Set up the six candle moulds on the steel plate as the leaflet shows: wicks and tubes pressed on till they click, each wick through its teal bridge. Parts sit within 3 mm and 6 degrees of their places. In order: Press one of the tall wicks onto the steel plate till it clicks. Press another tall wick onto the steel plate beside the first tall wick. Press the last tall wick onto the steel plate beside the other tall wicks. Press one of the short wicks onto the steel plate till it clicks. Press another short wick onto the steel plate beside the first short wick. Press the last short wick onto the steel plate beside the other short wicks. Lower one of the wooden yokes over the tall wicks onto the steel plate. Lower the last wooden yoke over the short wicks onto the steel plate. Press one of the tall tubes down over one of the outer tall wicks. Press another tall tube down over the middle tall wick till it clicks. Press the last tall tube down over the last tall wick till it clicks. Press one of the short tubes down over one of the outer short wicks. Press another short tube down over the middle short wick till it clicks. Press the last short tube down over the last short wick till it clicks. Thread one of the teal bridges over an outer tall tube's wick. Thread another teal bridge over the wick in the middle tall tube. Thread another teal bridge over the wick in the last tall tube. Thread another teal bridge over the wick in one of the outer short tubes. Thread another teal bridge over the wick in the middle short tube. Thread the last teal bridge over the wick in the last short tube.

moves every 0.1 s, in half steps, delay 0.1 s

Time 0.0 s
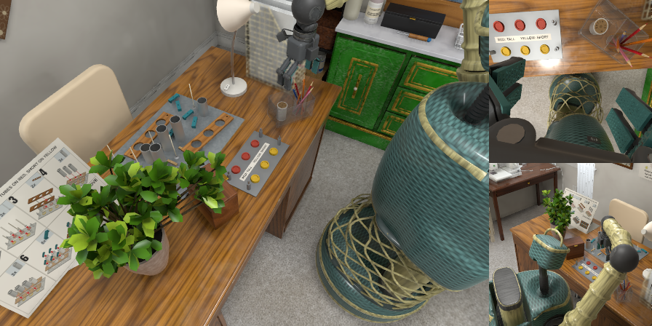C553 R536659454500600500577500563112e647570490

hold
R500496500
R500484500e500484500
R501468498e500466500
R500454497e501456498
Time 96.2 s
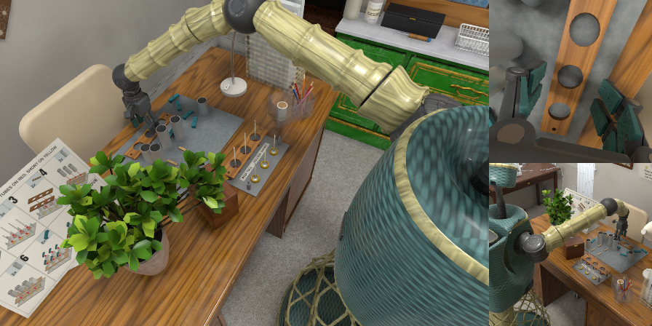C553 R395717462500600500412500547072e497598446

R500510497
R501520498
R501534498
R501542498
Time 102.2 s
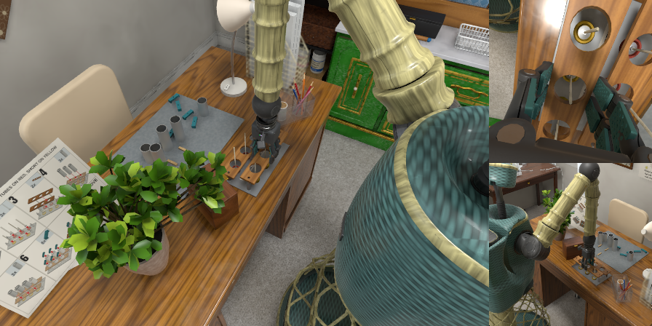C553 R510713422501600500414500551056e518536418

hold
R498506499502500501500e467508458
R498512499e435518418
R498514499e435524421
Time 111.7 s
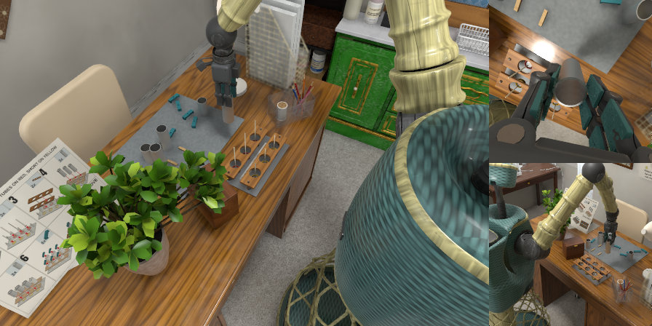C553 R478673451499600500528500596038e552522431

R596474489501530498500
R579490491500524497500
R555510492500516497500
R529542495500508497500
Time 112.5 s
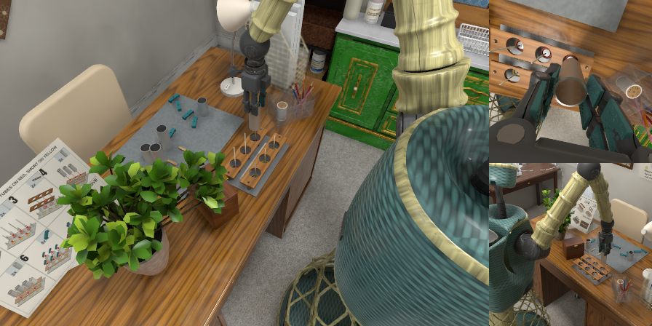C553 R501683448500600500552500586038e556518427

R500532497
R501514498
hold
hold
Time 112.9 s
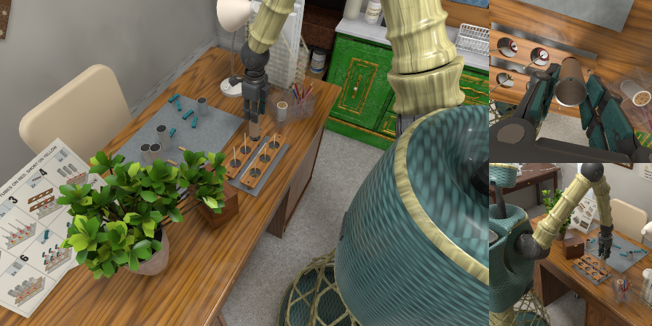C553 R501689448500600500552500586038e548523429

hold
R501506498
R502516497
R501520498
R500520500
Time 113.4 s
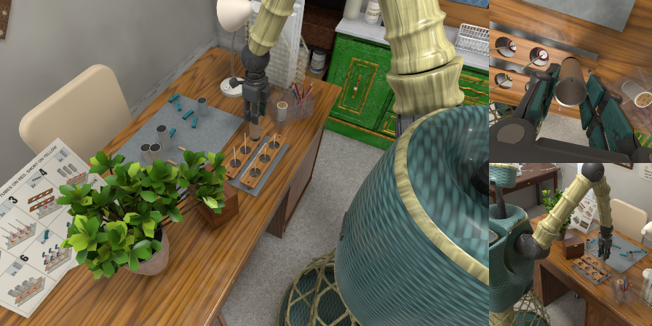C553 R501692448500600500552500586038e547524430

R498516499
R500510497
R501508498
R500508500
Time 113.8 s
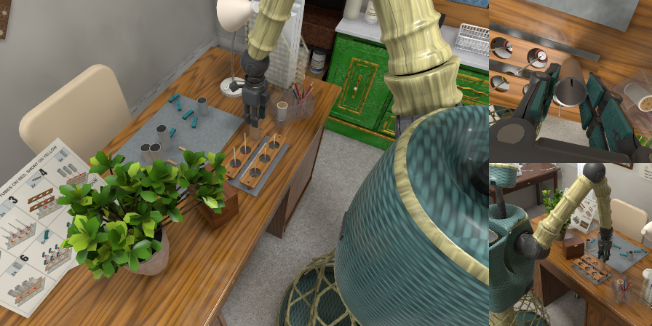C553 R501695448500600500552500586038e543526430

R500506500
hold
hold
hold
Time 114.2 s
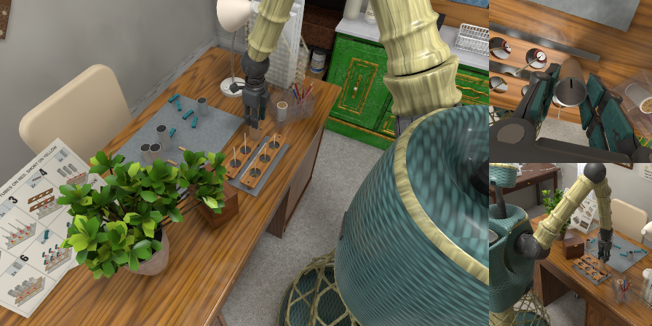C553 R501696448500600500552500586038e542527431

hold
R500512500
R500524500
R498528499
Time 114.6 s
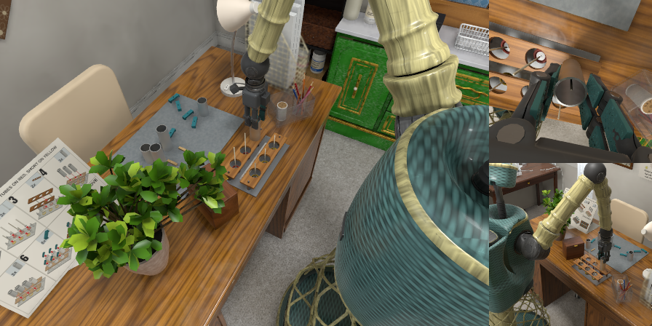C553 R501698448500600500552500586038e541527431

R500526497
R501520498
R501514498
R500508500
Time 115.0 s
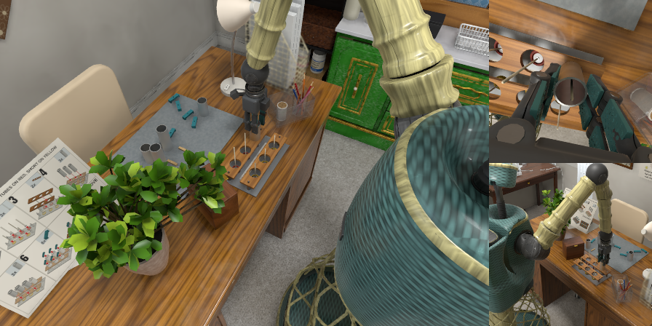C553 R501703448500600500552500586038e536531433

R501506498
R501504498
hold
hold
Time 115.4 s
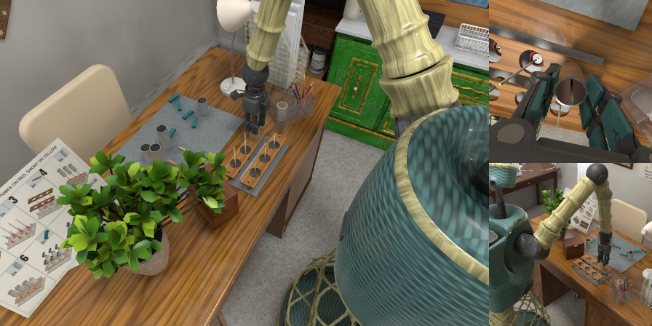C553 R501704448499600501552500586038e535532433

R500498500
R501494498
R501494498
hold
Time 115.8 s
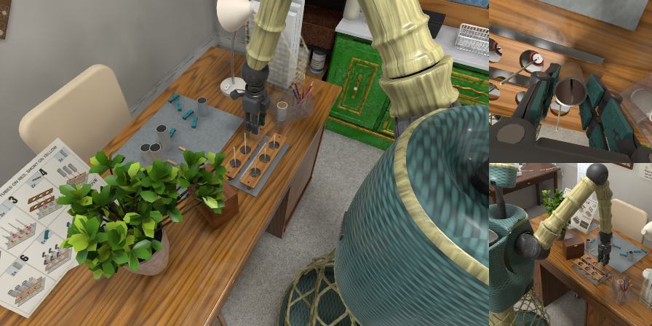C553 R501704448500600500552500586038e536532433

R500500500
R500504500
R500506500
R500504497
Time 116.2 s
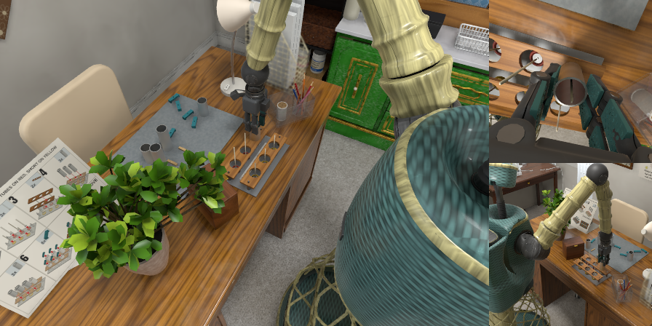C553 R501704448500600500552500586038e536532433

R500502497
hold
hold
R500506500
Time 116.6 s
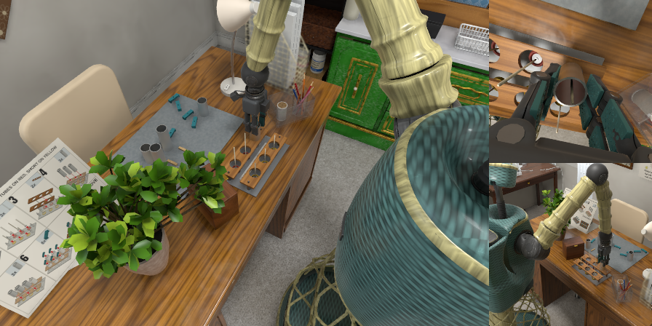C553 R501705448500600501552499586038e534533433

R500514500
R500518500
R500522500
R500524497
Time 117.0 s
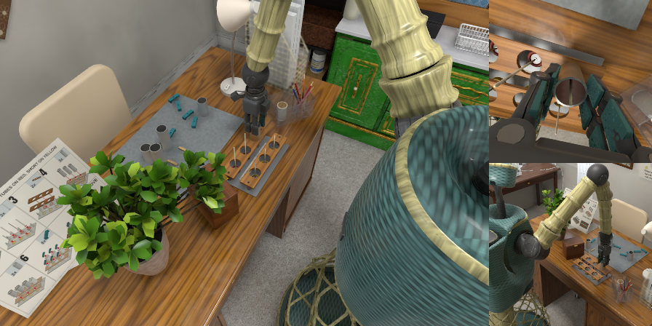C553 R501705448499600501552500586038e534533434

R500526497
R500526497
hold
R500506497
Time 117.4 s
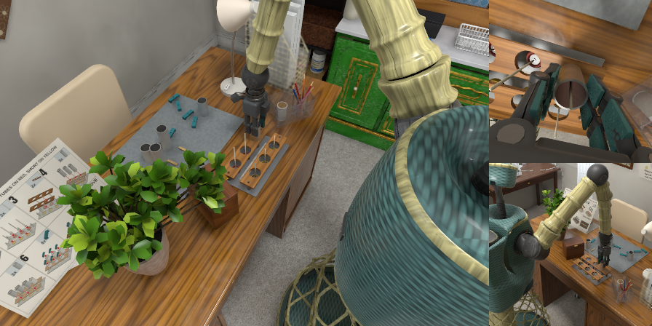C553 R501707448500600501552499586039e532534433

R500498497
R500492497
R500488497
hold
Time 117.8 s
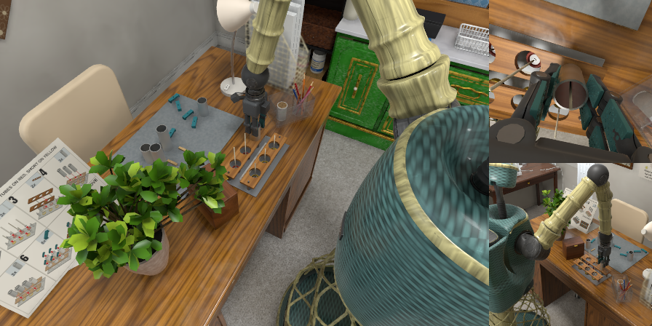C553 R501707448500600501552499586038e533534433

hold
hold
R500490497499500502516
hold
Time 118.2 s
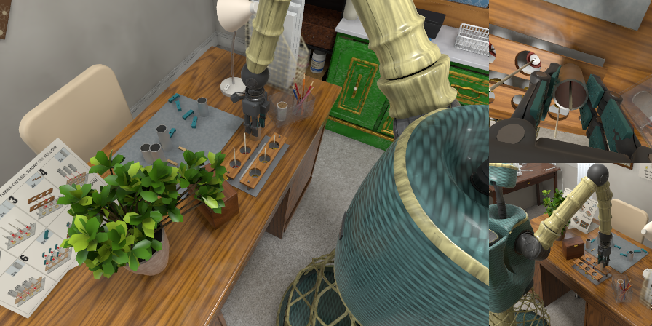C553 R501707448500600501551499586038e533534433

hold
hold
R500494500
R500478500
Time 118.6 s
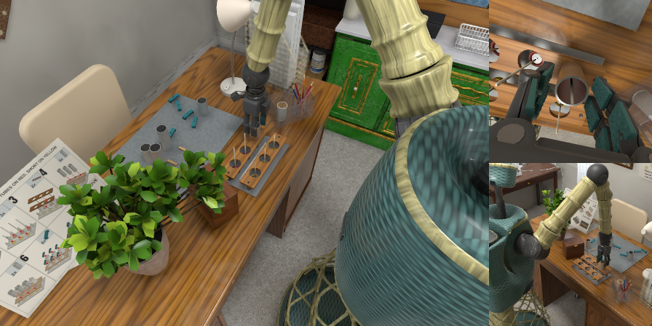C553 R501705448499600500551500586054e534533433

R491456498
R474436497e542466485
R448438497e531474484
R420454498e500492487
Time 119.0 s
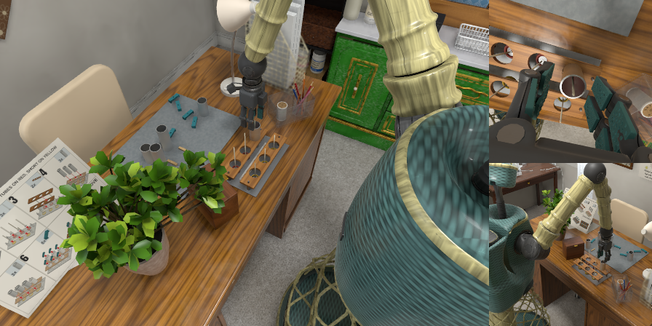C553 R497695448499600501552500586054e541528431

R399474499500500497504e472510490
R393490497
R391500495
R391502495
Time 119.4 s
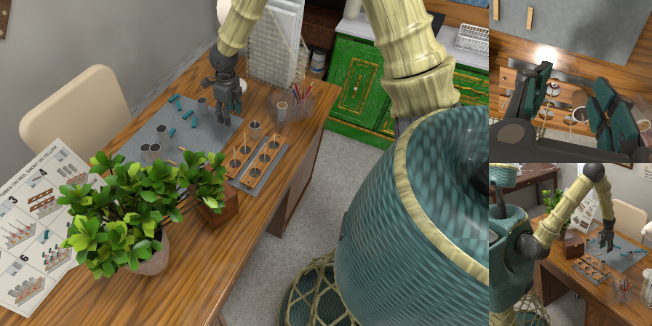C553 R476690447501600500551499586058e536529428

R393506497
R393508497
R393508497
R396508496
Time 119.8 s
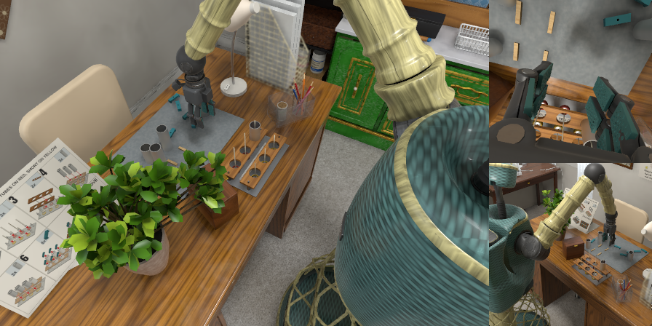C553 R452691446501600500551499586058e523537427

R394510495e447548499
R393510497
R399512499
R407514498
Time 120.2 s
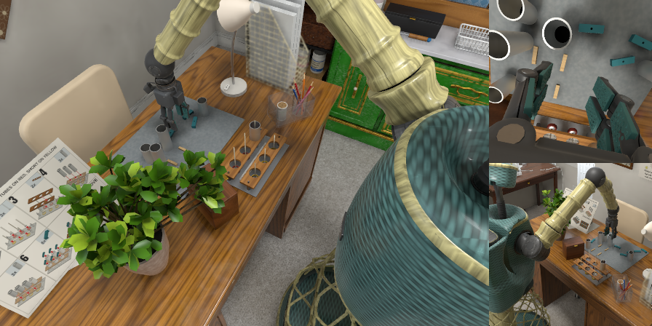C553 R429693446501600500551500586058e511547426

R428514497
R454512497
R477508500
hold
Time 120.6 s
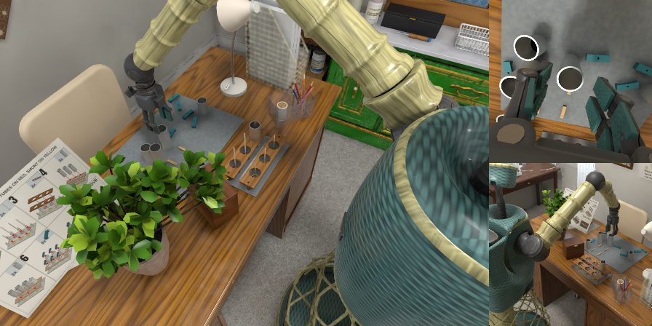C553 R416696445501600500552500586058e502557424

hold
R501500498
hold
R500504500
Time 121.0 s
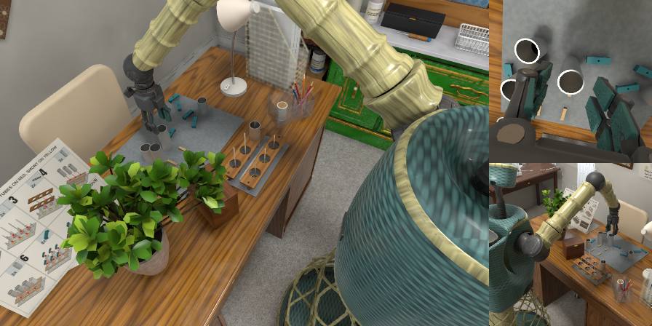C553 R415696445500600500551500586058e501558424

R502510501
R503522500
R501534498
R501534498
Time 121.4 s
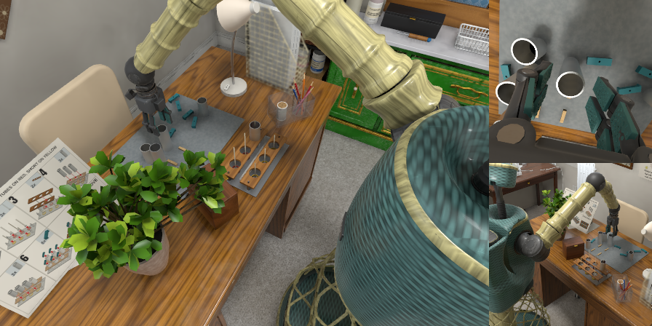C553 R415700445500600500551500586058e500559424

R500524500
R500514500
hold
hold
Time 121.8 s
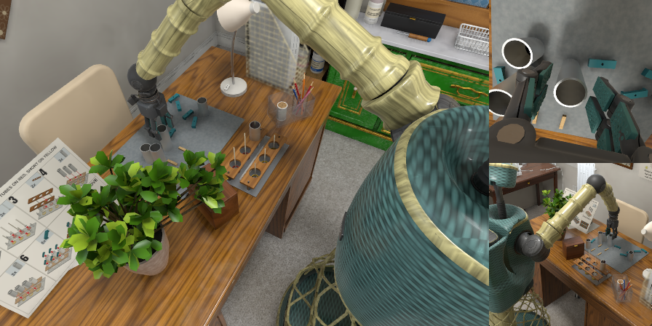C553 R415705445500600500552500586058e498562424

R500498500500500500460
R501498498500500500460
R501498498500500500460
R500500500500500500460
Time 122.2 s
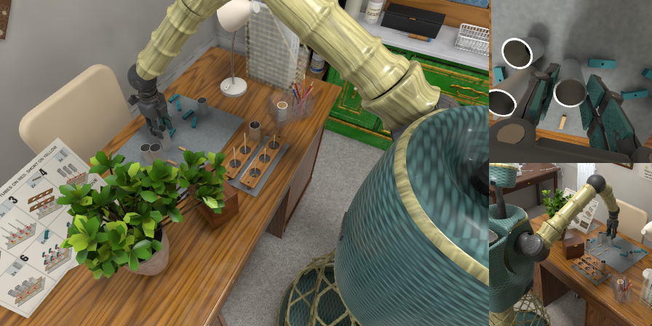C553 R415705445500600500552500586038e498562424

hold
hold
R501486498
R507468498
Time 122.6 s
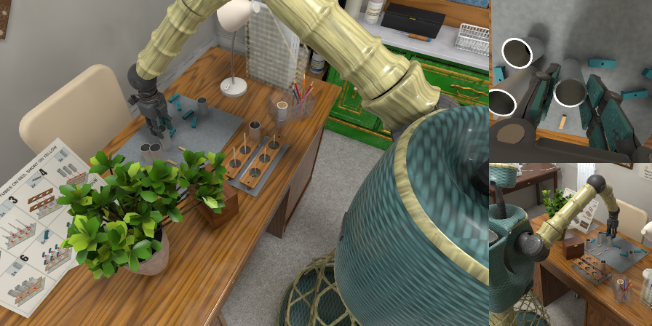C553 R415705445500600500551500586038e498563425

R533448493
R560438489
R578438485
R586444484e567426500
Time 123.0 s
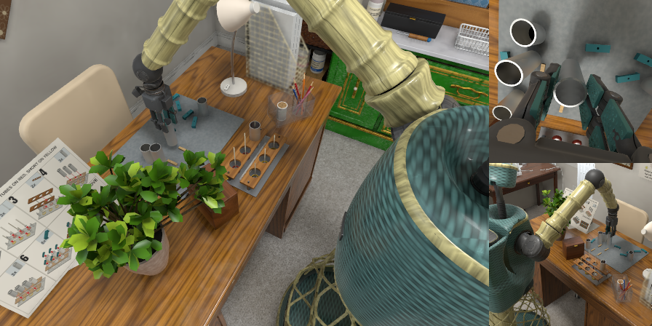C553 R424694444499600500551500586038e505553423

R591450485e568430501
R592452487e568434495
R595454483e570436489
R595456483e571440488
